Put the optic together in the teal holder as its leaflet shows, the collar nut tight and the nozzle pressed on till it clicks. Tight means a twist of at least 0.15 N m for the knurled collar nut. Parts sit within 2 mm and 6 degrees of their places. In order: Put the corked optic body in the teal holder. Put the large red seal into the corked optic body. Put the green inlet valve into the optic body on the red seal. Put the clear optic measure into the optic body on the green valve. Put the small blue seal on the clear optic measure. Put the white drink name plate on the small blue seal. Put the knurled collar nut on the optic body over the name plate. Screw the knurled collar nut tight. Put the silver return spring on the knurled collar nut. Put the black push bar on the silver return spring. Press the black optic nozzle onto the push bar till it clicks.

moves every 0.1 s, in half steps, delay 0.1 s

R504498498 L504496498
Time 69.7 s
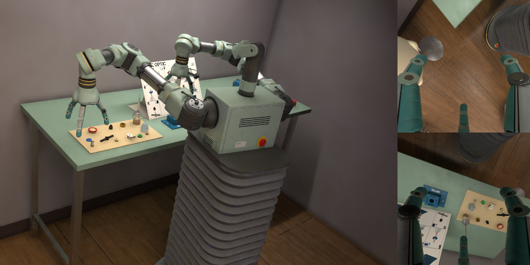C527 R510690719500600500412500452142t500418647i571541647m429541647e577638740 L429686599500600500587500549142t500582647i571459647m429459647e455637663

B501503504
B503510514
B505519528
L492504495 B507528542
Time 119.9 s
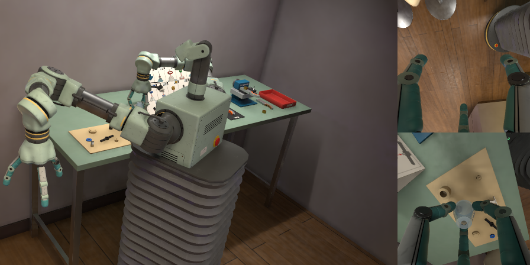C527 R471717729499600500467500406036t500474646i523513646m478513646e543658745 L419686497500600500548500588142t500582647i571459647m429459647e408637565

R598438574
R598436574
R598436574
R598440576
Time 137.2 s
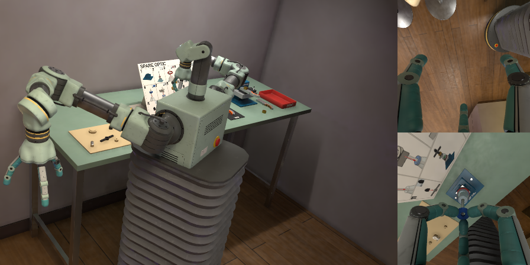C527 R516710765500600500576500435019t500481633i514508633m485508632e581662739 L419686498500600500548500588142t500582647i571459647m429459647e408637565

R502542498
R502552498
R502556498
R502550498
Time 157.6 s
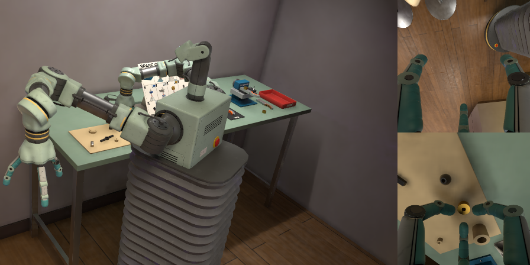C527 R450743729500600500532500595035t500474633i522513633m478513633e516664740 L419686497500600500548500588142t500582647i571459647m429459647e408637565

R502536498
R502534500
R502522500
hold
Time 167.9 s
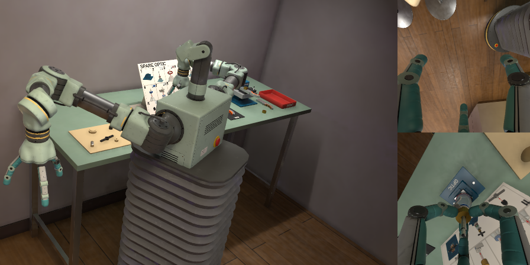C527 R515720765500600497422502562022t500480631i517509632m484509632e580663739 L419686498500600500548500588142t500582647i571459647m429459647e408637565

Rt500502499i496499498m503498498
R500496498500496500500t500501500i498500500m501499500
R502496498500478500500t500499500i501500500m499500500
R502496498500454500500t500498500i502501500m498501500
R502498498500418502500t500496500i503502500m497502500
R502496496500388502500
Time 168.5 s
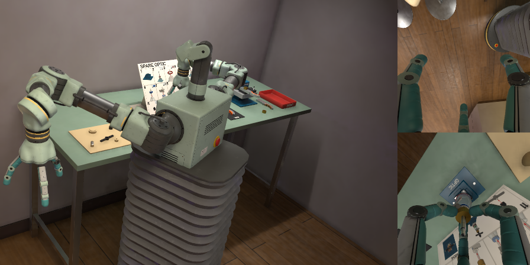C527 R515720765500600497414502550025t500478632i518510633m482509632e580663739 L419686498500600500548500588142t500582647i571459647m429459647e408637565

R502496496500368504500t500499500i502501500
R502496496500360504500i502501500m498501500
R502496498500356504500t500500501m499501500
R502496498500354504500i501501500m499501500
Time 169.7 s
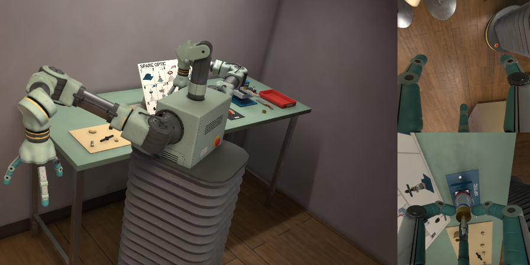C527 R515720765500600497511497401032t500476633i521512633m479512633e580664739 L419686498500600500548500588142t500582647i571459647m429459647e408637565

R502496496500354504500
R502498496500354504500
R502496496500354504500
R500496498500354504500
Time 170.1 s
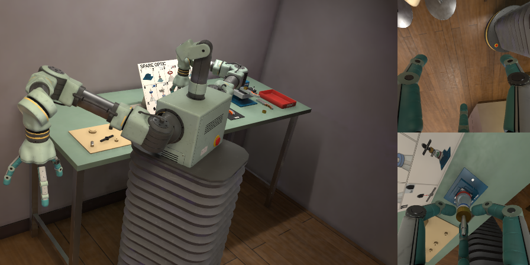C527 R515720765500600497585498447032t500476633i521512633m479512633e581663739 L419686498500600500548500588142t500582647i571459647m429459647e408637565

R502496498500354504500
R502496498500354504500
R502496498500354504500
R500496498500354504500
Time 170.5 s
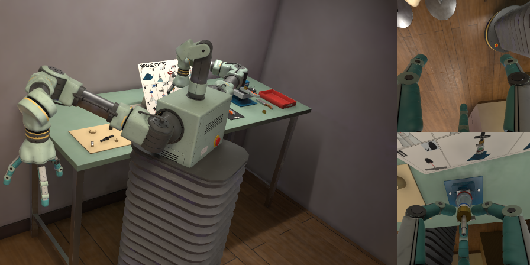C527 R515720765500600497597500524032t500476633i521512633m479512633e581663739 L419686498500600500548500588142t500582647i571459647m429459647e408637565

R500496498500354504500
R500496498500354504500e494492501 Le502502504
R502496498500354504500
R502496498500360504500
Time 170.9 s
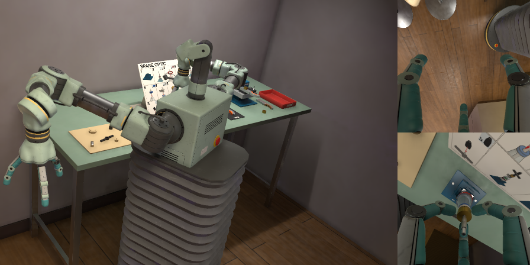C527 R515720764500600497552502586032t500476633i521512633m479512633e581663739 L419686498500600500548500588142t500582647i571459647m429459647e408637565

R502496498500394502500
hold
hold
R502496498500492500500
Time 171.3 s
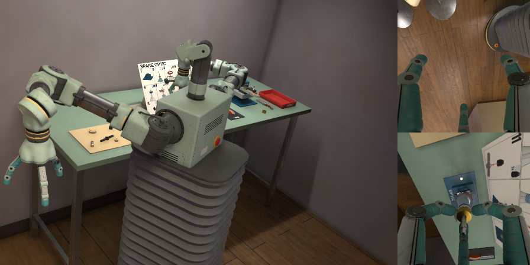C527 R515720765500600497500503600032t500476633i521512633m479512633e580663739 L419686498500600500548500588142t500582647i571459647m429459647e408637565

hold
hold
hold
Rt500505500i496498500m504498500
hold
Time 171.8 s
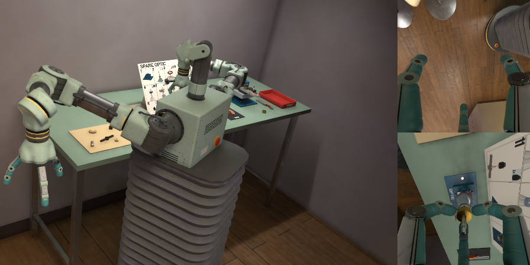C527 R515719765500600497498503600032t500476633i521512633m479512633e581663739 L419686498500600500548500588142t500582647i571459647m429459647e408637565

Rt500505500i496498500m504498500
Rt500504500i495497500m504497500
R500498498500508500500t500499500i499499500m501500500
R500498498500542500500t500500498i497498497m503498497
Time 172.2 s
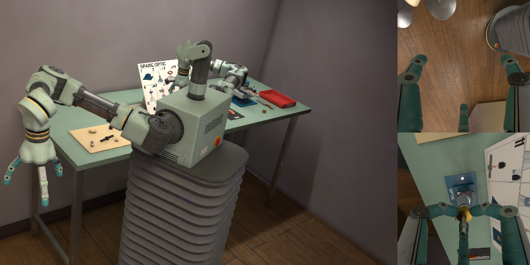C527 R515719765500600497498503600023t500481633i517510633m483510633e581663739 L419686498500600500548500588142t500582647i571459647m429459647e408637565

R500498498500584498500t500503497i494497495m506497495
R502498498500616498500t500505497i493496495m507496495
R502496498502632496500t500503499i496499498m504497498
R502496498502638496500i496499498
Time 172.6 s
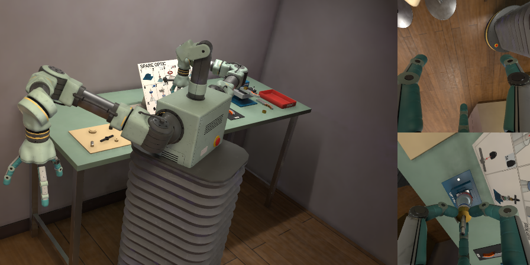C527 R515720765500600497541503591022t500481632i517509632m484510631e581663739 L419686498500600500548500588142t500582647i571459647m429459647e408637565

R500496496500640496500i495498498m504496498
R500496496500642498500t500504498i494498497m505496497
R500496498500642498500
R502496498502642496500
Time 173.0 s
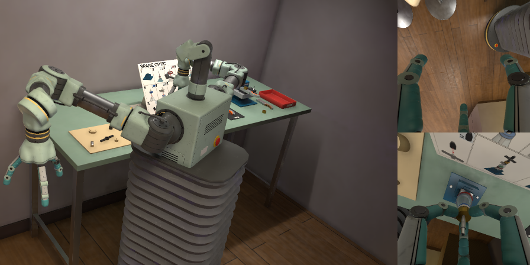C527 R515720765500600497593501537022t500481632i517509632m484509632e581663739 L419686498500600500548500588142t500582647i571459647m429459647e408637565

R502496498500640496500m506496496
R502496498500640496500
R502496498500640496500
R502496498500642496500
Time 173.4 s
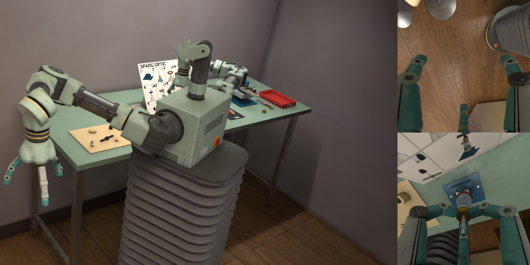C527 R515720765500600497593499462022t500481632i517509632m484509632e581664739 L419686498500600500548500588142t500582647i571459647m429459647e408637565

R500496498502642496500e496492502 Le502502504
R500496496502642496500
R500496496502644496500
R502496496500646496500
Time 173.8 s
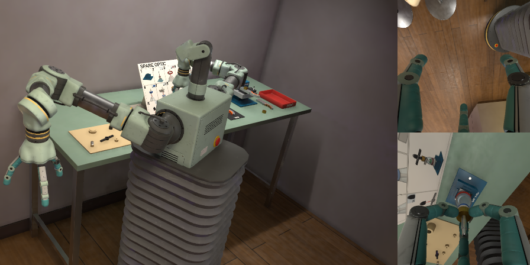C527 R515720765500600498541498409022t500481632i517509632m484510632e581663739 L419686498500600500548500588142t500582647i571459647m429459647e408637565

R502496498500642498500
R502496498500642498500
R500496498500642496500
R500496496500642496500
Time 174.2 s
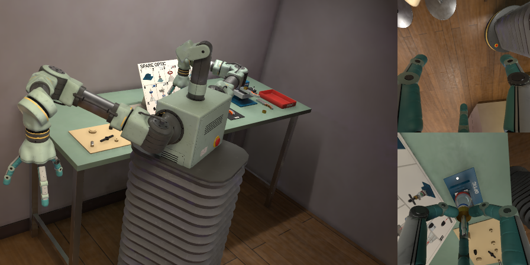C527 R515720765500600498464498407022t500481632i517509632m484510632e581664739 L419686498500600500548500588142t500582647i571459647m429459647e408637565

R500496496500640496500i493498496m505495496
R500496498500640496500
R502496498500640498500
R502496498500642498500
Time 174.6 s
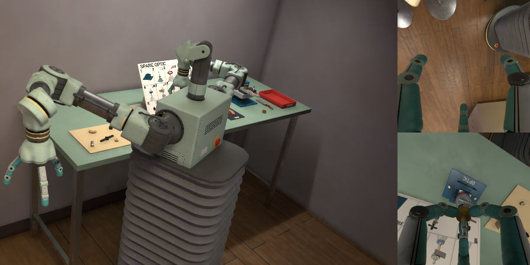C527 R515720765501600497409500458022t500481632i516509632m484509632e580664739 L419686498500600500548500588142t500582647i571459647m429459647e408637565

R502496498500642498500
R500496498500642496500
R500496498500634496500
R500496498500598498500
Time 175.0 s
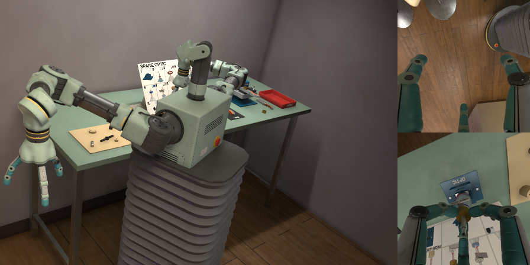C527 R515720765500600497406501534022t500481632i516509632m484509632e580664739 L419686498500600500548500588142t500582647i571459647m429459647e408637565

hold
Rt500503498i495498497m504496497
R502496496500508500500t500502499i496498498m503497498
hold
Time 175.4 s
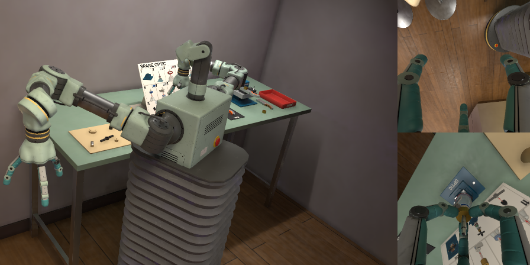C527 R515720765500600497422502563022t500481632i516509632m483509632e581664739 L419686498500600500548500588142t500582647i571459647m429459647e408637565

hold
hold
R502496498500498500500t500502499i497499498
R502496498500494500500t500501500i499500500m501499500
R500496498500476500500t500499500i501500500m499500500
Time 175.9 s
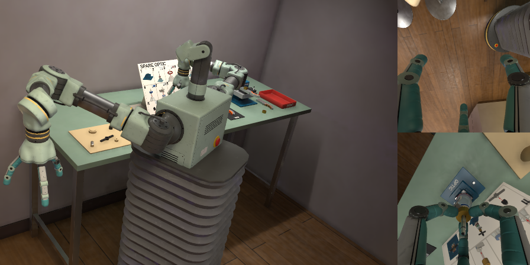C527 R515720765500600497422502563022t500480632i517509632m483509632e581664739 L419686498500600500548500588142t500582647i571459647m429459647e408637565

R500496498502454502500t500498500i502501500m498501500
R500496498500418502500t500496500i503502500m497502500
R502498498500390502500
R502498498500368502500i502501500
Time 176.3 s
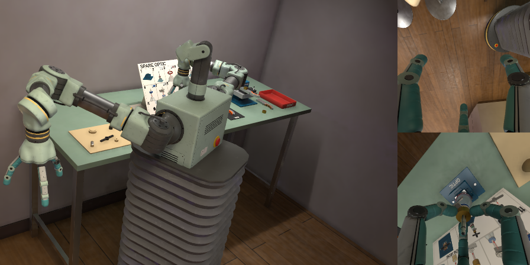C527 R515720765500600497408501538028t500477632i519511633m481510632e580664739 L419686498500600500548500588142t500582647i571459647m429459647e408637565

R502498498500360504500
R500496496500356504500i501501500m499501500
R500496496500354504500
R502496496500354504500
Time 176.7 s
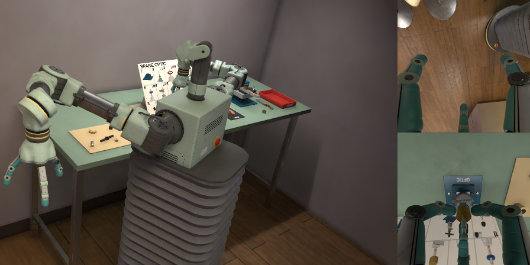C527 R515720765500600497407499464031t500476632i521512633m479511632e580664739 L419686498500600500548500588142t500582647i571459647m429459647e408637565

R502496498500354504500
R502496498500354504500
R500498498500354504500
R500498498500354504500
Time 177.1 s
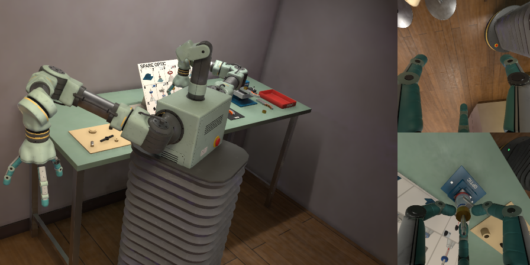C527 R515719765500600497461498408032t500476632i521512633m479512632e581664739 L419686498500600500548500588142t500582647i571459647m429459647e408637565

R500498498500354504500
R502496498500354504500
R502496498500354504500
R502496498500356504500
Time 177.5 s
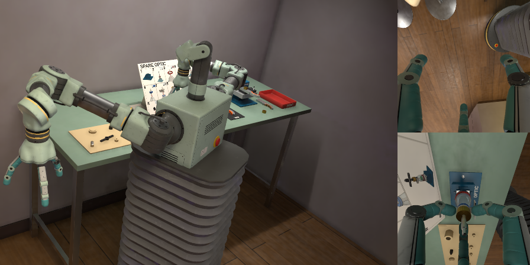C527 R515720765500600497539497408032t500476632i521512633m479512632e580664739 L419686498500600500548500588142t500582647i571459647m429459647e408637565

R502498498500356504500
R502498498500354504500
R500498498500354504500e496492502 Le500504504
R500496498500354504500
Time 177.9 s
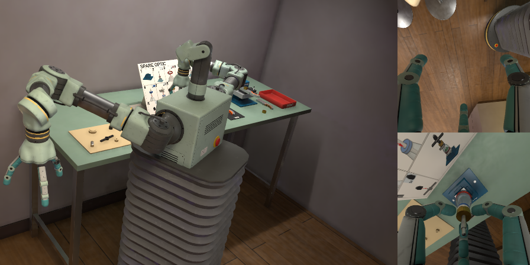C527 R515720765501600497593498464032t500476632i521512633m479512632e580664739 L419686498500600500548500588142t500582647i571459647m429459647e408637565

R500496498500354504500
R502496498500354504500
R502496498500354504500
R502496498500354504500
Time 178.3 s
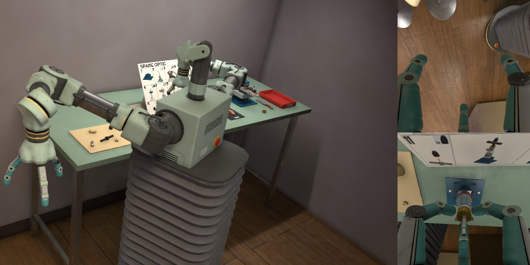C527 R515720765501600497591501542032t500476632i521512633m479512632e580664739 L419686498500600500548500588142t500582647i571459647m429459647e408637565

R502498498500354504500
R502498498500354504500
R500498498500362504500
R500496498500398502500
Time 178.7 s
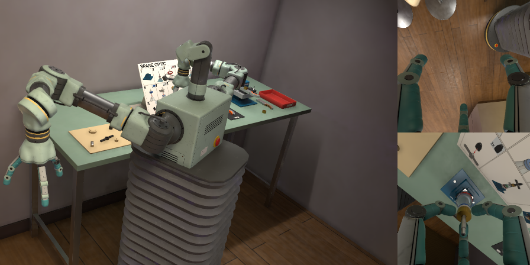C527 R515720765500600498533502594032t500476632i521512633m479512632e581664739 L419686498500600500548500588142t500582647i571459647m429459647e408637565

R500496498500442502500
hold
hold
R502498498500498500500
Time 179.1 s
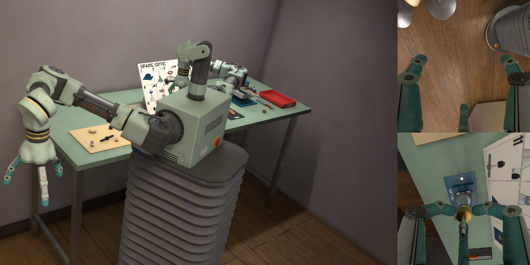C527 R515720765500600498499502600032t500476632i521512633m479512632e580664739 L419686498500600500548500588142t500582647i571459647m429459647e408637565

hold
hold
Rt500505500i496498500m504498500
Ri496497500
Rt500505500i496497500m504498500
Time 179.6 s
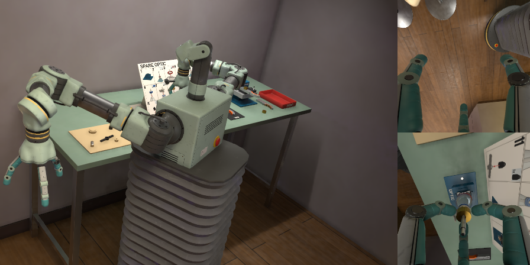C527 R515720765500600497499503600028t500478632i519511633m480511632e580664739 L419686498500600500548500588142t500582647i571459647m429459647e408637565

Rt500501500i496497500m504498500
R502496496500506500500t500499499i499499499m501500499
R502496498500542500500t500501498i496498497m504498497
R502498496500584498500t500504497i494497495m506497495
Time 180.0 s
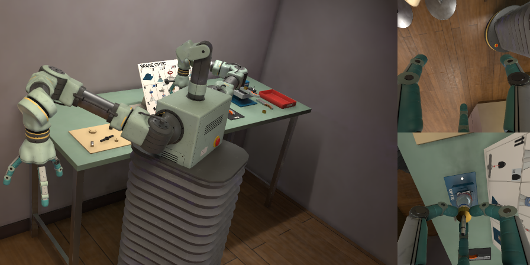C527 R515720765500600497501503600024t500479632i517510633m482510633e581664739 L419686498500600500548500588142t500582647i571459647m429459647e408637565

R500496498500618498500t500505498i493497496m507496496
R500496498500632496500t500505498
R500496498502638496500i493497497
R500496498502640496500m505495497
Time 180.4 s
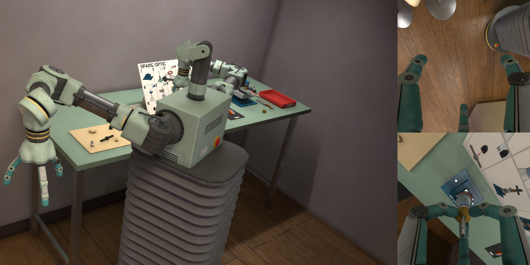C527 R515720765500600497558502582022t500481632i516509632m484510632e580664739 L419686498500600500548500588142t500582647i571459647m429459647e408637565

R502496496502642496500
R502496496500642498500
R502496496500642498500
R502496498500640498500
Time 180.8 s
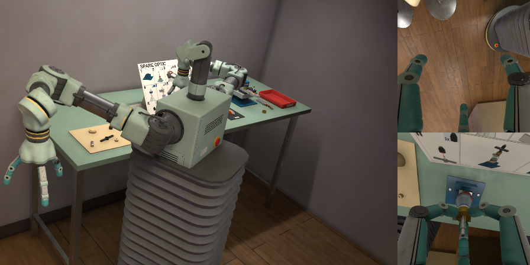C527 R515720765500600498598500518022t500481632i516509632m483509632e581665739 L419686498500600500548500588142t500582647i571459647m429459647e408637565

R502496498500640496500
R500496498500640496500
R500496496500642496500
R500496496500642496500
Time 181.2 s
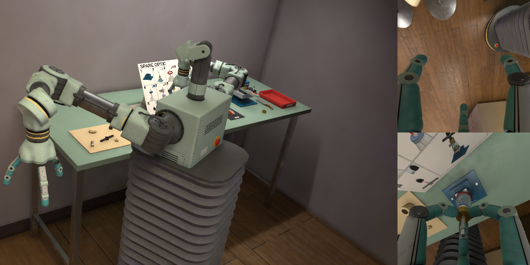C527 R515720765500600497583498444022t500481632i516509632m483509632e581665739 L419686498500600500548500588142t500582647i571459647m429459647e408637565

R502496496500640496500
R502496498500640496500
R502498498500640496500
R500496498500642496500
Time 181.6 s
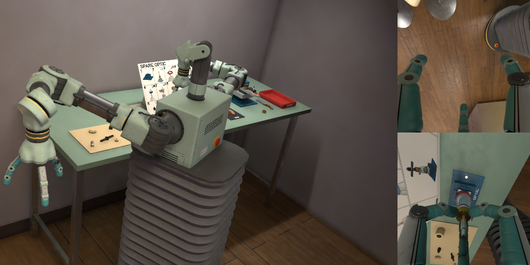C527 R515720765500600497520497402022t500481632i516509632m483509632e581665739 L419686498500600500548500588142t500582647i571459647m429459647e408637565

R500496498502642496500
R500496498502642496500
R500496498502640496500
R500496498500640498500
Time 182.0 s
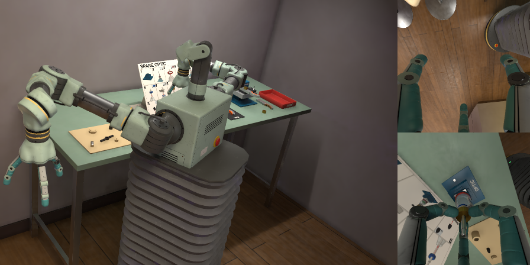C527 R515720765501600498446499416022t500481632i516509632m483509632e580665739 L419686498500600500548500588142t500582647i571459647m429459647e408637565

R500496496500640498500e496496500
R502496496500642498500
R502496498500642496500
R502498498500642496500
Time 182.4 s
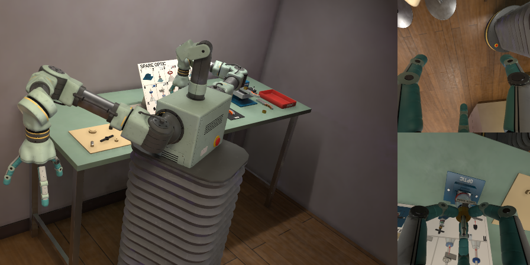C527 R515720765500600498403500478022t500481632i516509632m483509632e581665739 L419686498500600500548500588142t500582647i571459647m429459647e408637565

R502498498500640496500i493497496m506494496
R500496498500634498500
R500496498500598498500
hold
